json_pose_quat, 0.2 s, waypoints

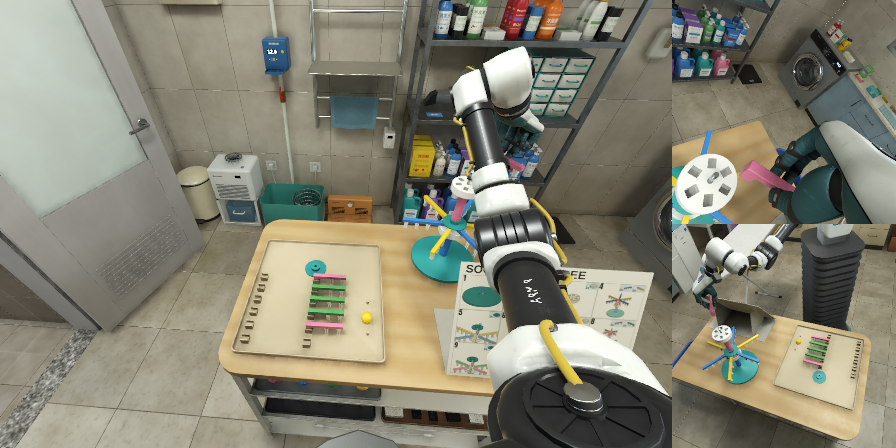R 417 -705 436, 0 0 -100, -3 -100 0, 6, tips 15 36 124, 23 57 126, 6 58 125, -10 42 56, -22 42 51. Base. Head -30 42. Camera 64 -48 790, 64 -37 -67, -50 -87 0
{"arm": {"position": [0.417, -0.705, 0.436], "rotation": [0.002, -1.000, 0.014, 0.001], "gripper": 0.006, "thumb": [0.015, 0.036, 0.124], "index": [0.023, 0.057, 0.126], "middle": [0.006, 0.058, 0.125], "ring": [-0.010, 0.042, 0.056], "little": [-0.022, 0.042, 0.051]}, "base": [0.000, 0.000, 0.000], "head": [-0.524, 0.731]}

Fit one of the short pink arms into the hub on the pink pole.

{"arm": {"position": [0.415, -0.705, 0.413], "rotation": [0.003, -1.000, 0.016, 0.001], "gripper": 0.000, "thumb": [0.018, 0.061, 0.113], "index": [0.020, 0.041, 0.119], "middle": [0.005, 0.046, 0.119]}}
